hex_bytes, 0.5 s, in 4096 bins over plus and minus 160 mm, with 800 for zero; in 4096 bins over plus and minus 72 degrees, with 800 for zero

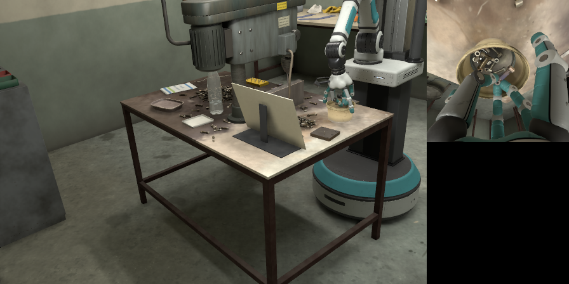R 531 653 1699, 19 98 5, 89 -19 41, 6, tips 0 -11 146, 89 -29 145, 5 10 146, -7 9 146, -89 -29 145. Base. Camera 728, -4 42 91, 100 9 0

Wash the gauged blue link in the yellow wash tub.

819802A0E6E07FC806FFF800800800800800800800800800800800800800800800800800800
